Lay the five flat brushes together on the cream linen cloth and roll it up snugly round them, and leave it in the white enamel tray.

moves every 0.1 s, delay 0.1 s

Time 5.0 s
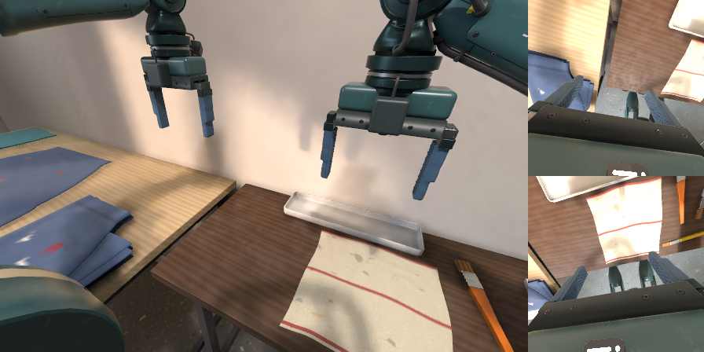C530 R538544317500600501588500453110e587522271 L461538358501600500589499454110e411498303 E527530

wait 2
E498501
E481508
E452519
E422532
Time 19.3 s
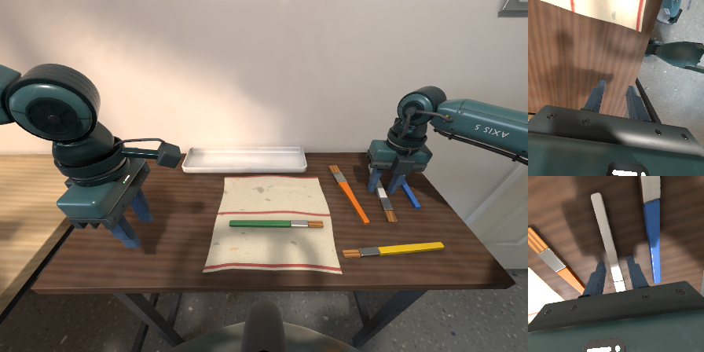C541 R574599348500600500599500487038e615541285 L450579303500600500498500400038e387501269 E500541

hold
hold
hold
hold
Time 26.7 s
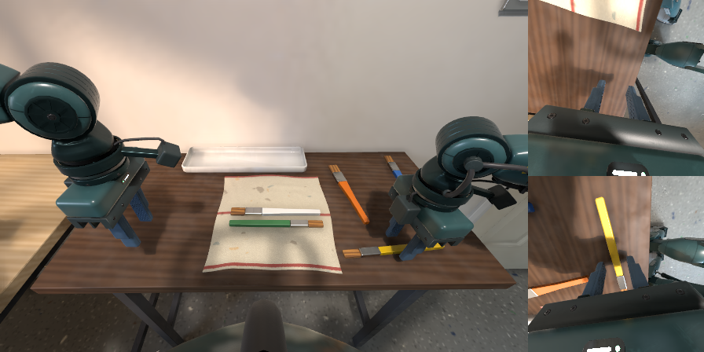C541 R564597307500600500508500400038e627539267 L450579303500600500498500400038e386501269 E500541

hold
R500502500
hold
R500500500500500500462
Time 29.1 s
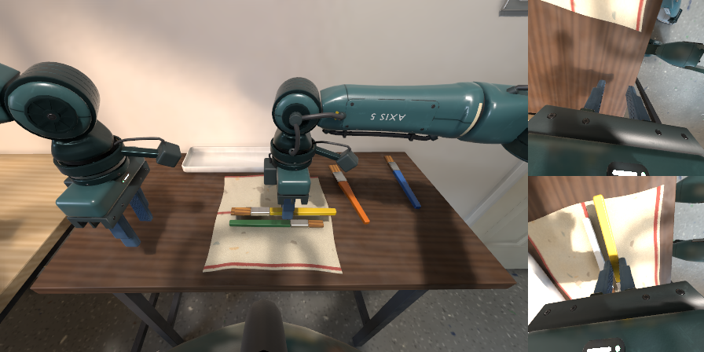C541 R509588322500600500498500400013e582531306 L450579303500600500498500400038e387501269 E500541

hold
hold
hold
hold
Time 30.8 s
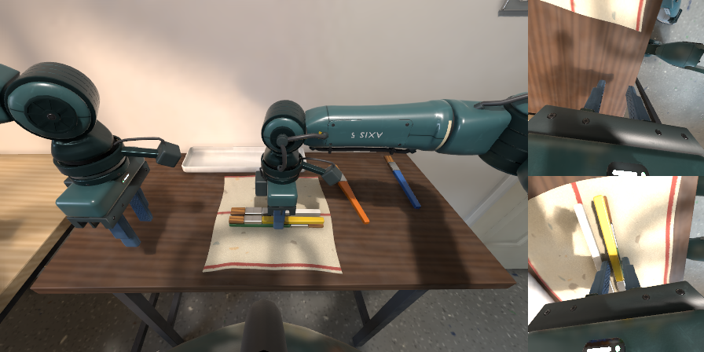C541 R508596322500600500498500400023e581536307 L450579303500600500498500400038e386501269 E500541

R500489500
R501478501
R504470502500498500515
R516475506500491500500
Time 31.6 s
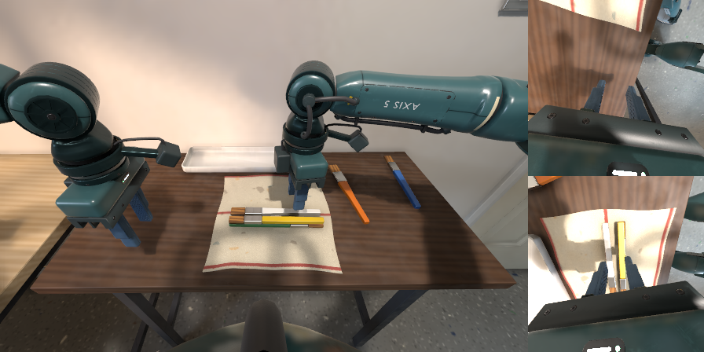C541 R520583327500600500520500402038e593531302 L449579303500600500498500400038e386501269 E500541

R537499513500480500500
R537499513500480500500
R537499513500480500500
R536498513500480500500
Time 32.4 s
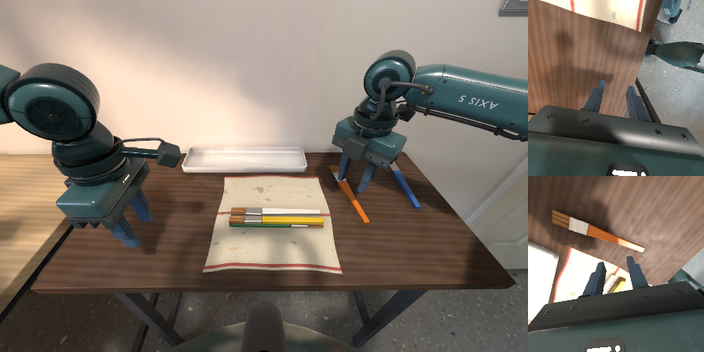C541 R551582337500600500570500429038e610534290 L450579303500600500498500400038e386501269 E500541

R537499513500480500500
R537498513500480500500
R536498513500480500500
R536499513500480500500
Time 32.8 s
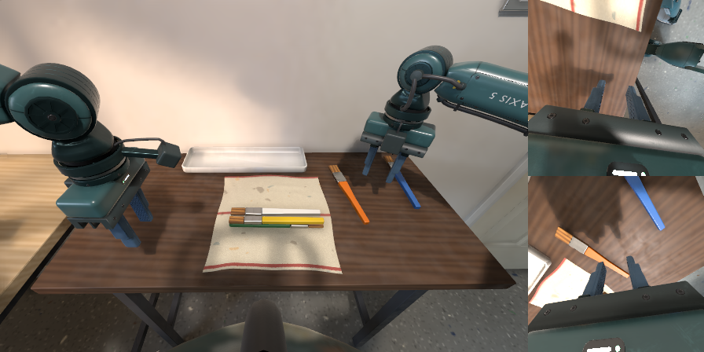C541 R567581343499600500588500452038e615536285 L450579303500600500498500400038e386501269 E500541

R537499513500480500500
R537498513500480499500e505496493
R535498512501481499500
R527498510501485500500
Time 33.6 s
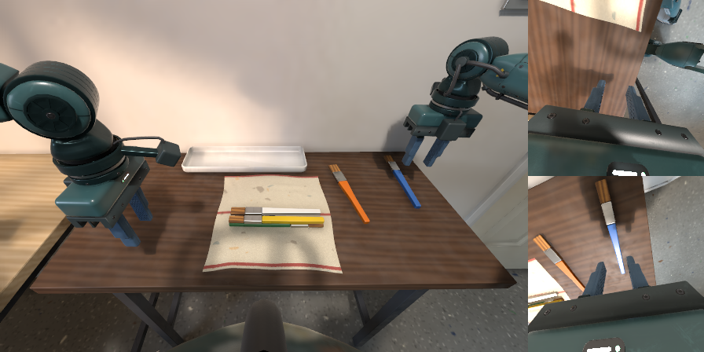C541 R589580351499600500600501492038e618535282 L450579303500600500498500400038e386501268 E500541

hold
R501505504
R502512510500499499500
R504524516500498500500
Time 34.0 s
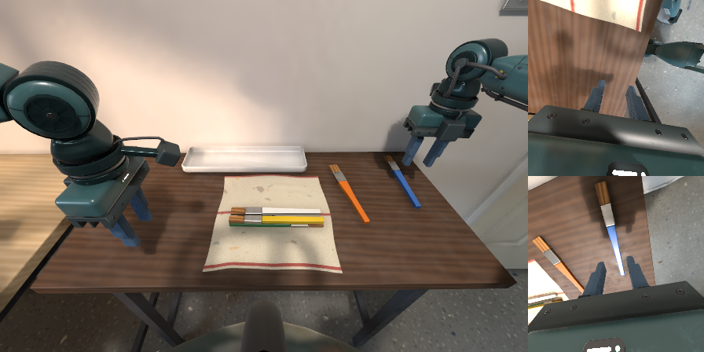C541 R590582352500600500600500492038e617536283 L450579303500600500498500400038e386501269 E500541

R504533519500498500500
R503533513
R501527505
R500519500
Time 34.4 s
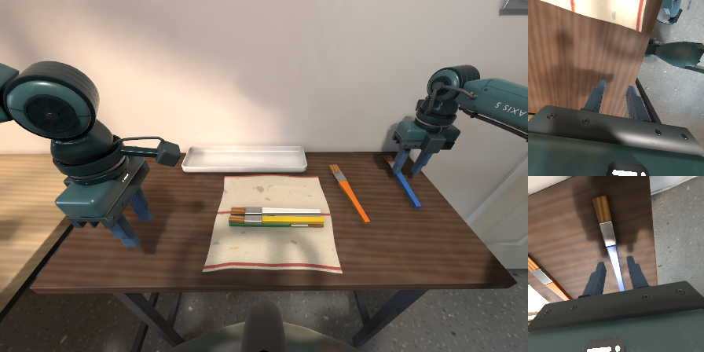C541 R591595358500600500600500494038e614540286 L450579303500600500498500400038e386501268 E500541

R500513500
R500507500
R500502500
hold
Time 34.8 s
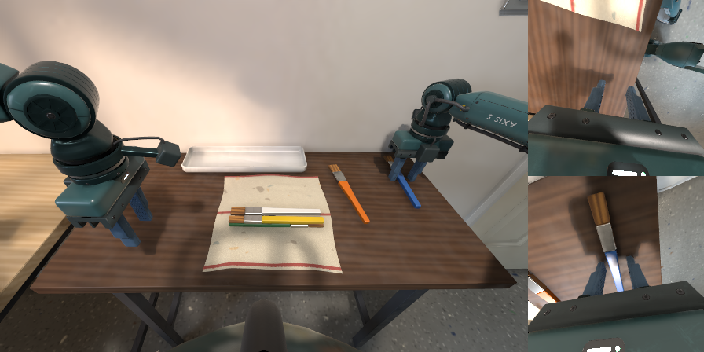C541 R591599358500600500600500494038e614542286 L450579303500600500498500400038e386501268 E500541

R500499500500500500462
hold
R500500500
hold
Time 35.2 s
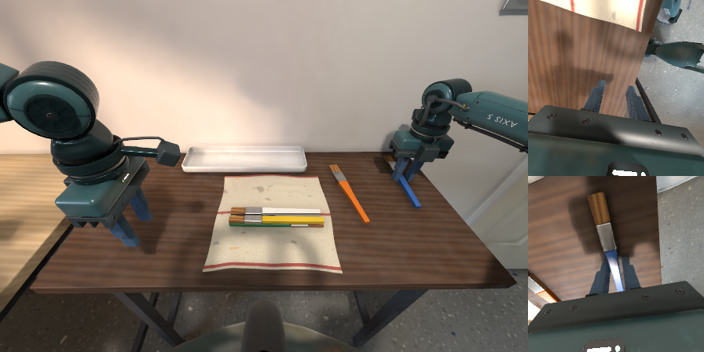C541 R591598358500600500600500494017e614542286 L450579303500600500498500400038e386501268 E500541

hold
hold
R500499500
R500493500500502500500
R499485500500506500500
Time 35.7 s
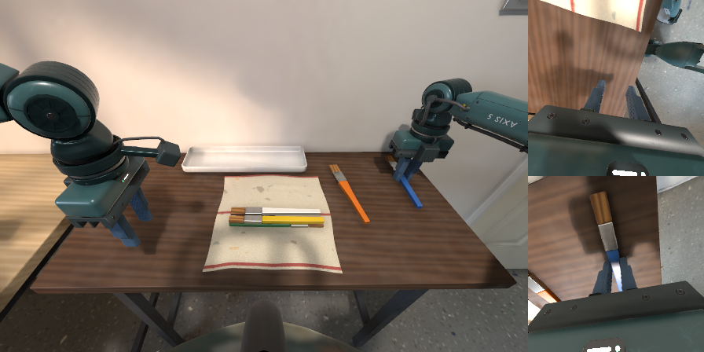C541 R591598358500600500600500493015e614541286 L450579303500600500498500400038e386501268 E500541

R494476498500512500500
R487472496500516500500
R476479492500518500500
R466491489500519500500
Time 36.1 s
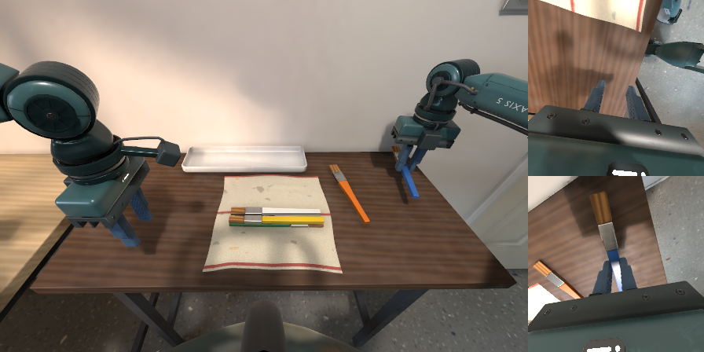C541 R586588356500600500596500472015e614538286 L450579303500600500498500400038e386501269 E500541

R460498487500520500500
R459499486500520500500
R459500485499520500500e492497508
R459501486499520500500e491495508
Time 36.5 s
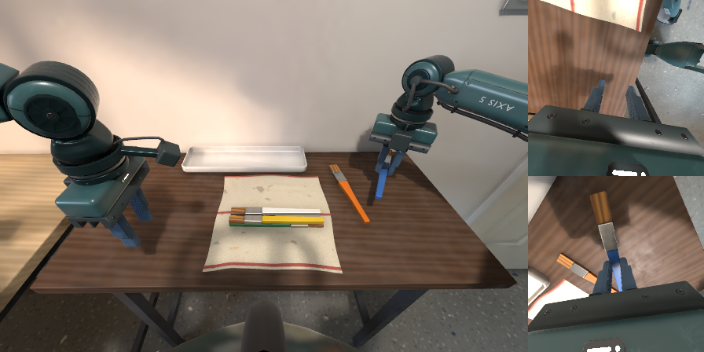C541 R569587350500600500584500446015e611538289 L450579303500600500498500400038e386501269 E500541

R459501486500520500500
R459500486500519501500
R459499486500520501500
R459500486500520500500
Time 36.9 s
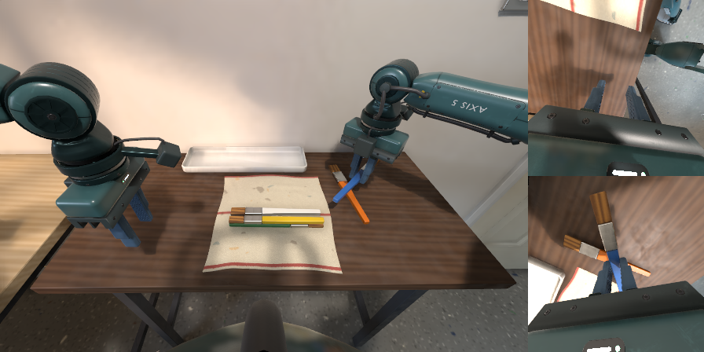C541 R551588344500600500565500424015e606536293 L450579303500600500498500400038e386501269 E500541

R459500487500520500500
R459500487500519500500
R459500486500519500500
R459500486500520500500
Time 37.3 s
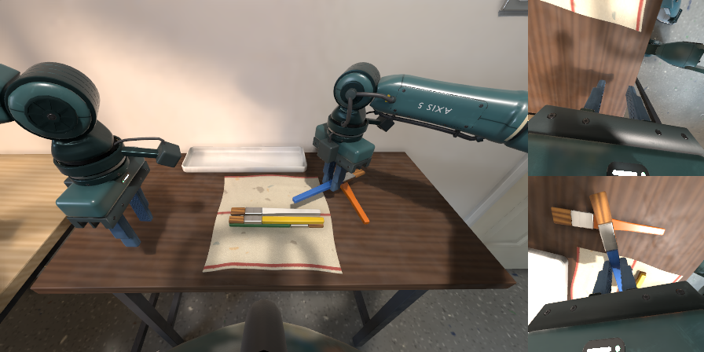C541 R534588339501600500541500409015e597536300 L450579303500600500498500400038e386501269 E500541

R459500486500520500500
R459500486500520500500
R460500487500520501500e471494512
R462500487500519501500
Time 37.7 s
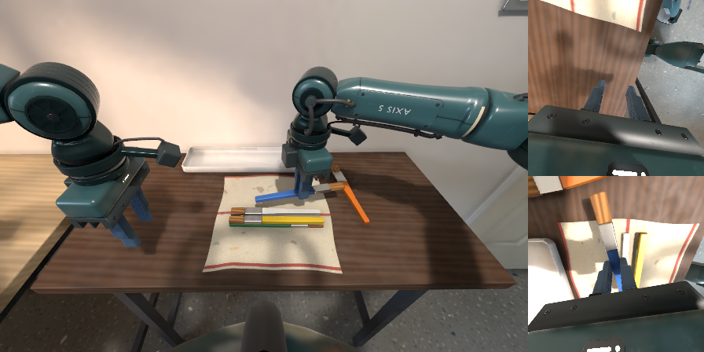C541 R516588333500600500513500401015e586534305 L450579303500600500498500400038e387501269 E500541

R470500490500514500500
R480500493500509500500
R490500497500505500500
hold
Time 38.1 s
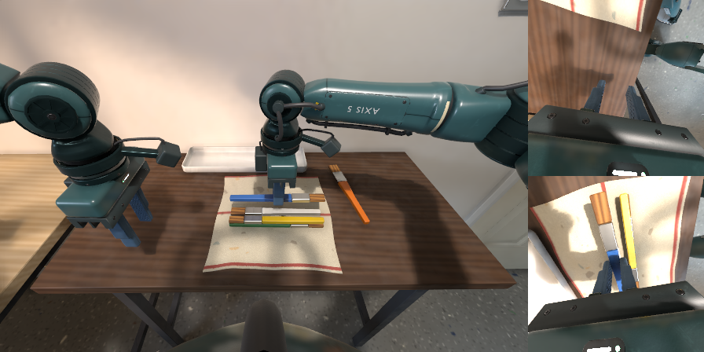C541 R507588330500600500498500400015e578533308 L450579303500600500498500400038e387501269 E500541

hold
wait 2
R500505500
R500510500
R500514499
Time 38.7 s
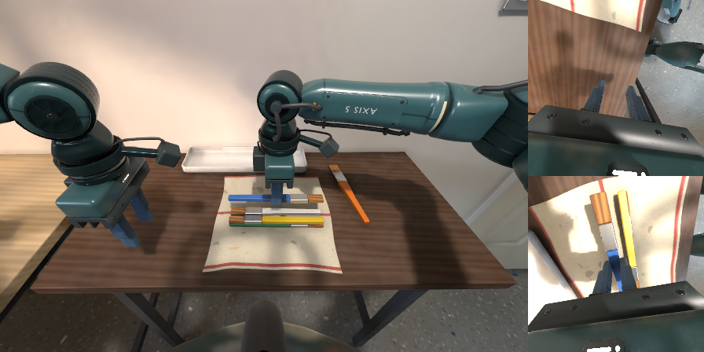C541 R507589330500600500498500400015e578534308 L450579303500600500498500400038e386501269 E500541

R500513500
R500512500
R500509500
R500506500
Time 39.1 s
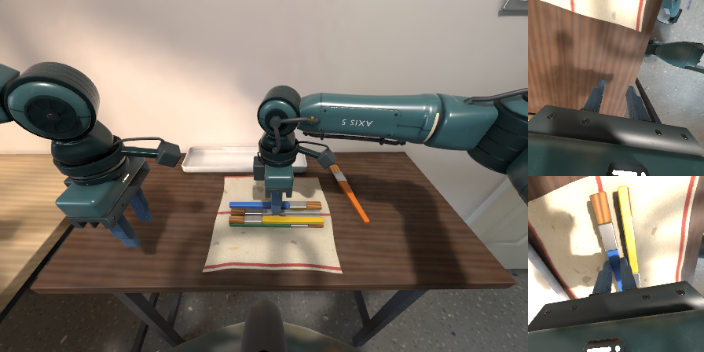C541 R507594330500600500498500400015e578537308 L450579303500600500498500400038e386501269 E500541

R500504500500500500514
R500503500500500500506
hold
hold
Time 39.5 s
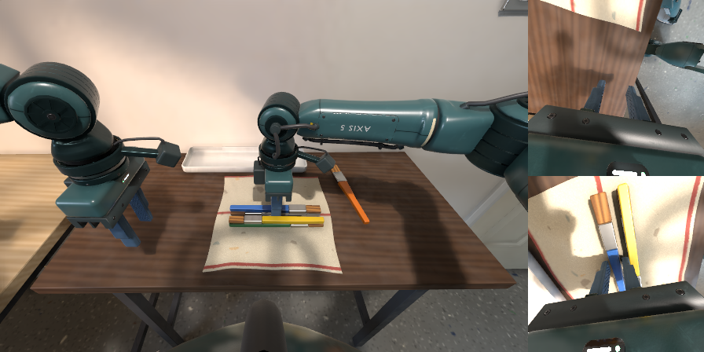C541 R507596330500600500498500400021e578537308 L450579303500600500498500400038e386501269 E500541

R500499500
R500495500
R500491500500500500540
R500490498
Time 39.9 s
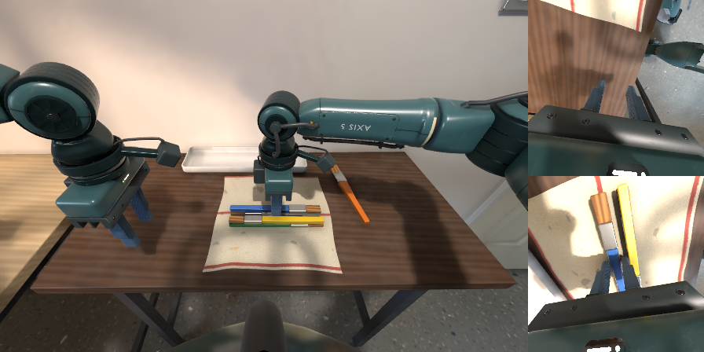C541 R507594330500600500498500400027e578537308 L450579303500600500498500400038e386501269 E500541

R500492497
R500495496
R500498494
R500500493
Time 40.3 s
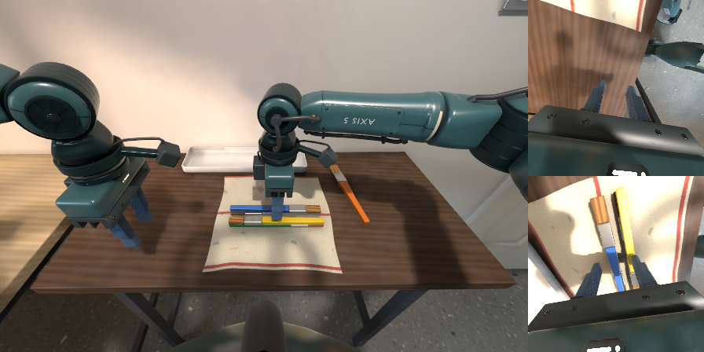C541 R507592328500600500498500400061e579535308 L450579303500600500498500400038e386501269 E500541

R500502494
R500507496
R500512497
R500514499
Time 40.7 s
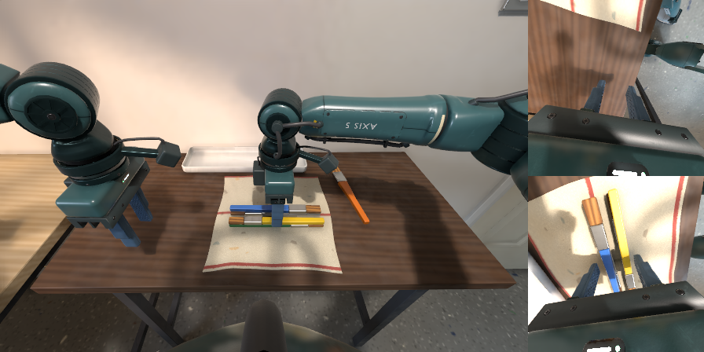C541 R507594326500600500498500400061e579537308 L450579303500600500498500400038e386501269 E500541

R500513500
R500508500
R500503500
hold
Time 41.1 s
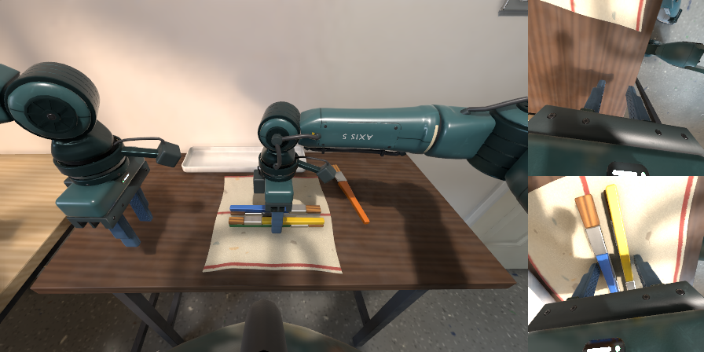C541 R507598326500600500498500400061e579538308 L450579303500600500498500400038e386501269 E500541

R500500500500500500472
hold
hold
hold
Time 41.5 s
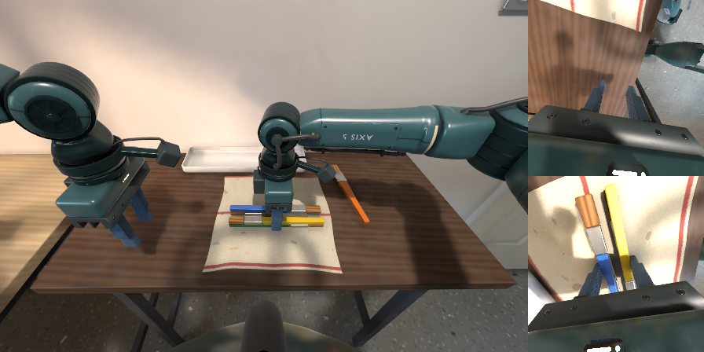C541 R507598326500600500498500400038e579539308 L450579303500600500498500400038e386501269 E500541

hold
hold
R500500500500500500509
hold
hold
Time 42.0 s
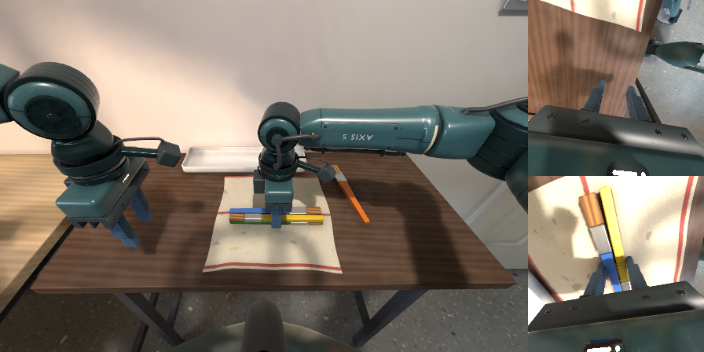C541 R507598326500600500498500400043e579539308 L450579303500600500498500400038e386501269 E500541

hold
R500499500
R500495500
R500490500
R500481500
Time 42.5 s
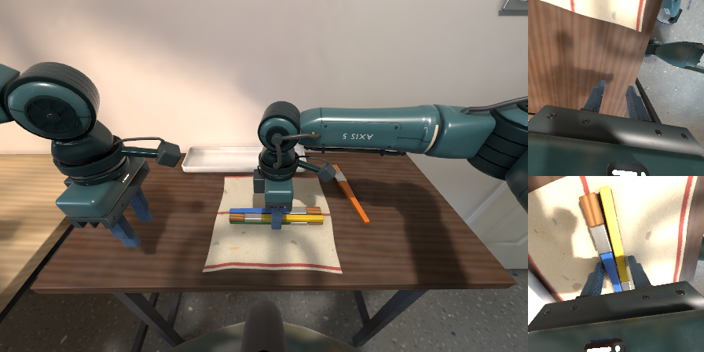C541 R507597326500600500498500400042e579538308 L450579303500600500498500400038e386501269 E500541

R502475501500502500495
R508475504500508500500
R515481507500514500500
R520488509500517500500
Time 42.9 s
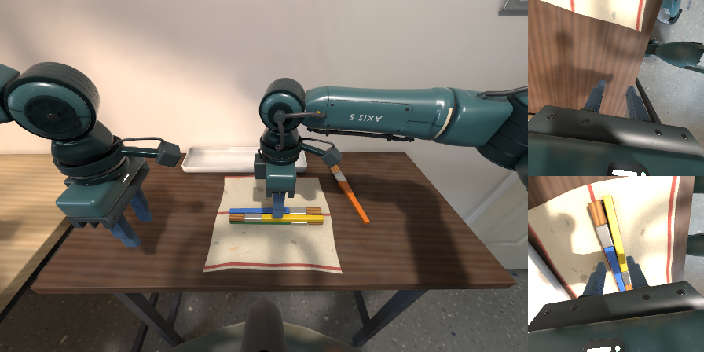C541 R509587327500600500490500400037e582533306 L450579303500600500498500400038e387501269 E500541

R520494509500518500500
R520497509500518500500
R521498509500518500500
R521498509500518500500
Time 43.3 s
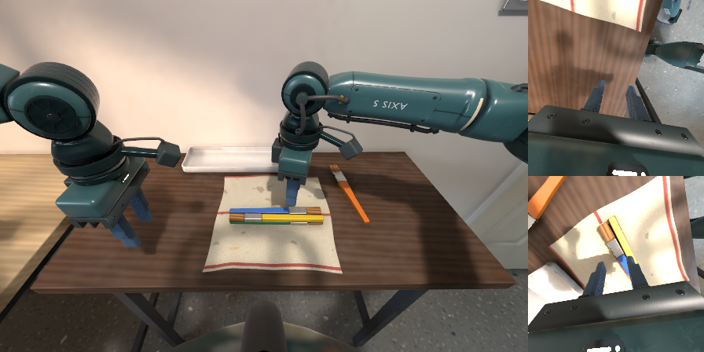C541 R518585331500600500465500406037e589532304 L450579303500600500498500400038e386501269 E500541

R520498509500519500500
R520497509500519499500
R521497509500518499500
R521498509500518500500
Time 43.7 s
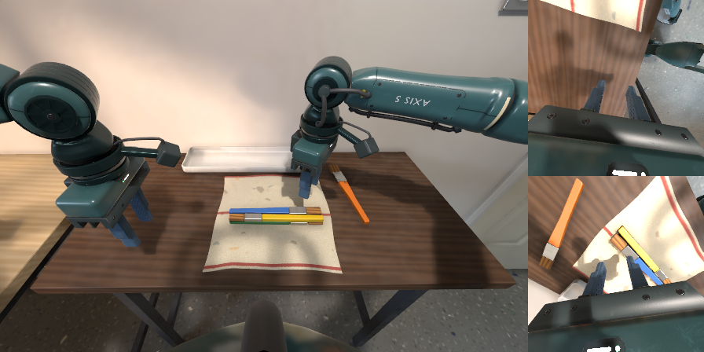C541 R526583335500600500441500419037e594532301 L450579303500600500498500400038e386501269 E500541

R521498509500518500500e513496492
R520498509500518500500
R520497509500518500500
R520497509500519500500
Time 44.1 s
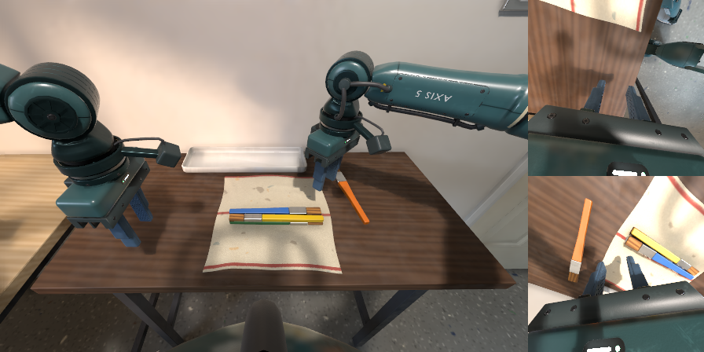C541 R535583338500600500422500438037e599531298 L450579303500600500498500400038e386501269 E500541

R520497509500518499500
R521498509500518499500
R521498509500518500500
R521498509500519500500
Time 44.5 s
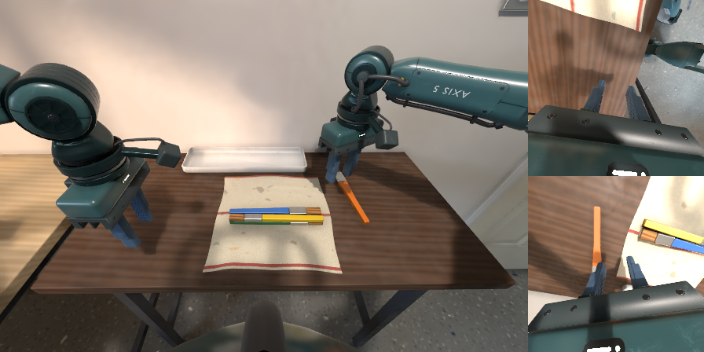C541 R544582342500600500408500461037e603531295 L450579303500600500498500400038e386501269 E500541

R519497509500518500500
R516498507500514500500
R512499505500510500500
R506500502500506499500
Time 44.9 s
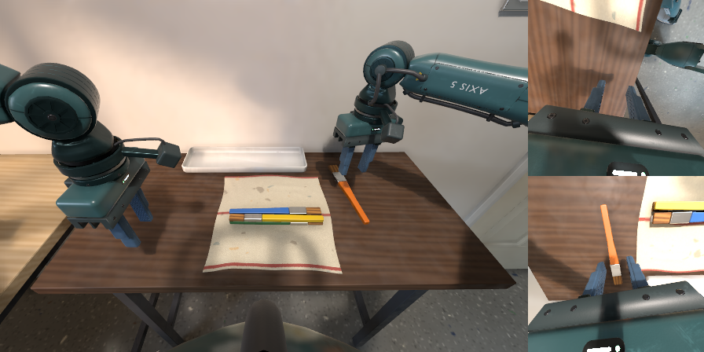C541 R551581345499600500401499484037e606531293 L450579303500600500498500400038e386501269 E500541

R502500501
hold
hold
R500506501
